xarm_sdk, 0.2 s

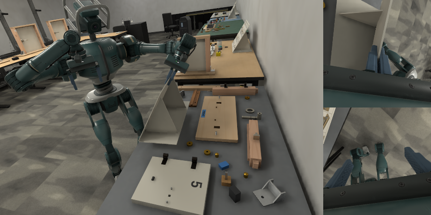R 382 -166 1093, 0 0 -100, 0 -100 0, 110. L 568 158 1035, -13 -58 -81, -64 -57 51, 3. Base. Camera 1315 -302 1378, -77 42 -48, 54 83 -14
right.set_servo_cartesian([382.1, -166.3, 1093.5, -180.0, 0.0, 0.0])
right.set_gripper_position(850)
left.set_servo_cartesian([567.7, 158.2, 1034.9, 147.6, -17.4, -37.6])
left.set_gripper_position(21)
base.move(0.0, 0.0, 0.0)

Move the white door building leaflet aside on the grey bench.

right.set_servo_cartesian([382.0, -166.3, 1093.4, -180.0, 0.0, 0.0])
left.set_servo_cartesian([567.7, 158.6, 1055.4, 147.4, -17.4, -37.5])
left.set_gripper_position(8)
base.move(-0.1, 0.0, 0.0)
